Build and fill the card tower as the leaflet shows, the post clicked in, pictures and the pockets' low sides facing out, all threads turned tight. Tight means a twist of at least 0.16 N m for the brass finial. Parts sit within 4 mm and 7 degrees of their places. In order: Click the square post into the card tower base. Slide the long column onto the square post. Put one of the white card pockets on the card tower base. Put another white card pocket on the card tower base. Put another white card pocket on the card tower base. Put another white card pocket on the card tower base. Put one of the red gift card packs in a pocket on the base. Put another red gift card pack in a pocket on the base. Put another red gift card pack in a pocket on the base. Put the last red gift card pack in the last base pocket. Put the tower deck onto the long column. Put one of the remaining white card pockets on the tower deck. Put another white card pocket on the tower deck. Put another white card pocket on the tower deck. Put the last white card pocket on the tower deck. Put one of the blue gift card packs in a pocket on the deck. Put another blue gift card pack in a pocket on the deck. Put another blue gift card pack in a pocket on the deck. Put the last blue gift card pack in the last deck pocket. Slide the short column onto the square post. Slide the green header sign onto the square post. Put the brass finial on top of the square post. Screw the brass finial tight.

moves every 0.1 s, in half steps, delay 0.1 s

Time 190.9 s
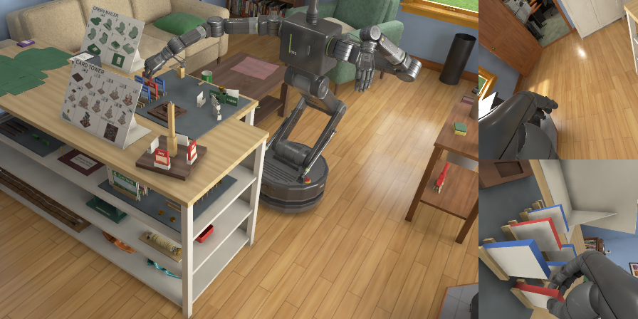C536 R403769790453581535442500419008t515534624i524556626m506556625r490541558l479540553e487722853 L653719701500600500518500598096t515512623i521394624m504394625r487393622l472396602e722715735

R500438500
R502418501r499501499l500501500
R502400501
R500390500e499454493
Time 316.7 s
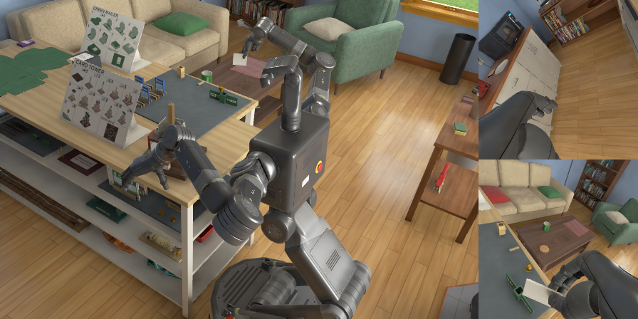C536 R525714747469595502506500600000t515540624i524553625m506554626r489542556l478542551e605696688 L446719509500600500600500493096t515512623i521394624m504394625r487393622l472396602e513686442

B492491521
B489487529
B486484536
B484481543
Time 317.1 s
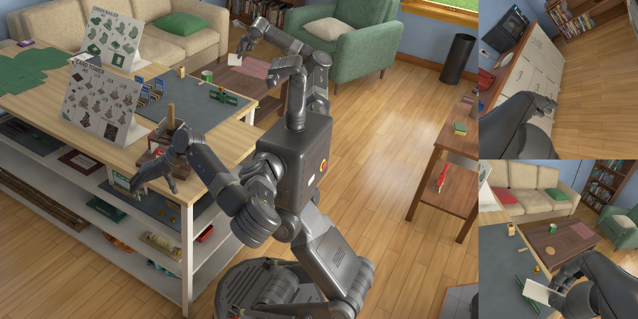C536 R518714745469595500499500600000t515540624i524553625m506554626r489542556l478542551e602696691 L455719503500600500600500499096t515512623i521394624m504394625r487393622l472396602e524686441

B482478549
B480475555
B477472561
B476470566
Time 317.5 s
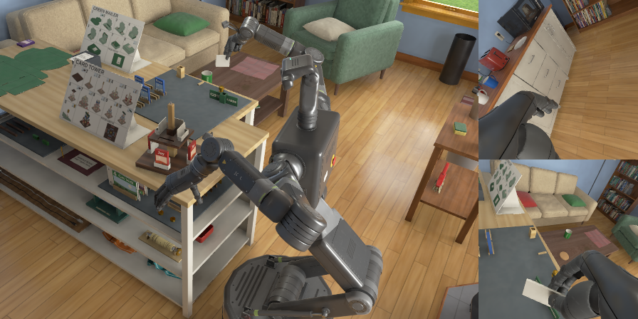C536 R505714741470595496486500599000t515540624i524553625m506554626r489542556l478542551e595696699 L472719493500600500599500512096t515512623i521394624m504394625r487393622l472396602e551686440

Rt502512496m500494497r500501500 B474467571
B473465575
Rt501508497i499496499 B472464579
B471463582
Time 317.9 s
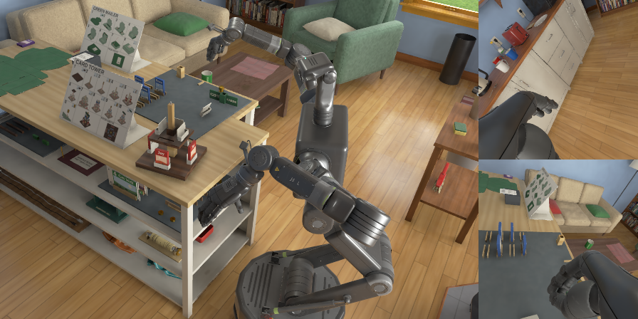C536 R483714729471595489464500593000t515544623i524552625m506552624r490543556l478542551e582696708 L508719480500600500594500534096t515512623i521394624m504394625r487393622l472396602e591686445

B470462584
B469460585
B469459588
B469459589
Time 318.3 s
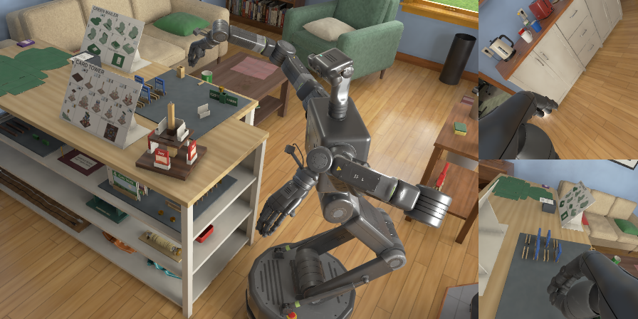C536 R463714712475595482443500582000t515544623i524552625m506552624r490543556l478542551e565696715 L548719476500600500583500556096t515512623i521394624m504394625r487393622l472396602e637686462

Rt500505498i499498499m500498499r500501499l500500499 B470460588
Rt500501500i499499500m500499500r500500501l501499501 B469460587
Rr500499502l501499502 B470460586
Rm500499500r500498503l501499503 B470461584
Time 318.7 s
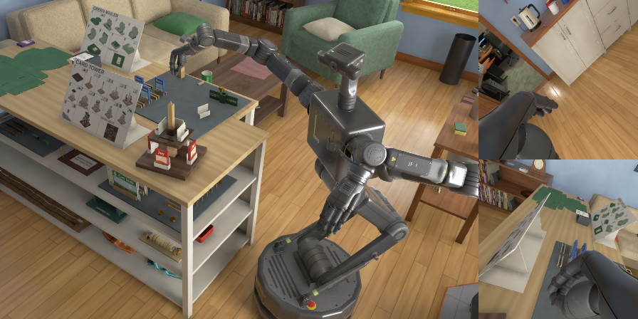C536 R447714689480595477424500565000t515543624i523552625m507552625r490543556l478542551e545696717 L589719483500600500566500575096t515512623i521394624m504394625r487393622l472396602e679686491

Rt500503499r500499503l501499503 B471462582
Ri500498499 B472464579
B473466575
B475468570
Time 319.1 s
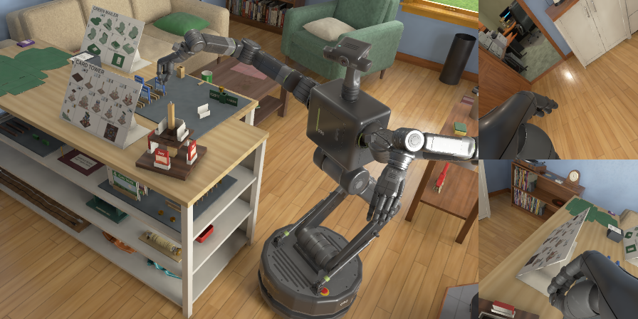C536 R438714665486595472411500545000t515543624i523552625m507552625r490542560l479540554e526696715 L625719498500600500547500589096t515512623i521394624m504394625r487393622l472396602e710686528

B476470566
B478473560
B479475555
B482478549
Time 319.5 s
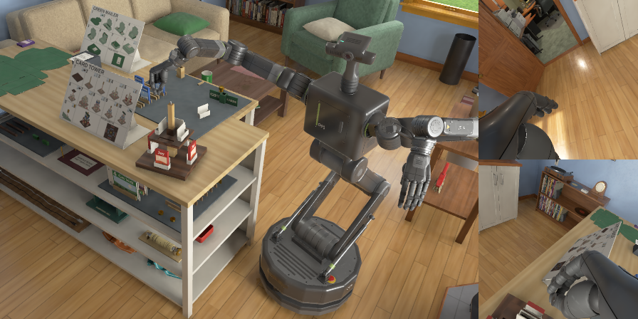C536 R435714645492595470404500528000t515543624i524552625m507552625r490542560l479540554e512696710 L649719515500600500529500596096t515512623i521394624m504394625r487393622l472396602e729686562

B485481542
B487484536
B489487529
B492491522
